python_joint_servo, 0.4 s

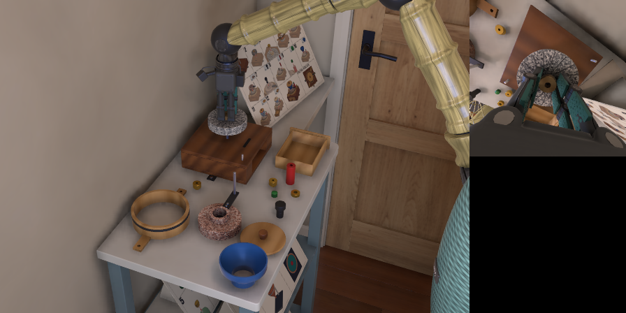R joints 151 16 -10 89 -10 -59 -11, 768 -459 165, 0 1 -100, 0 -100 -1, 29. Torso joints 527. Camera 505 1055 1158, 13 -79 -60, -99 -16 0
arm.servo_j([2.629, 0.276, -0.171, 1.554, -0.169, -1.038, -0.200])
arm.gripper.move(0.029)
torso.move(0.527)

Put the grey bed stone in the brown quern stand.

arm.servo_j([2.626, 0.276, -0.171, 1.558, -0.169, -1.030, -0.200])
arm.gripper.move(0.000)
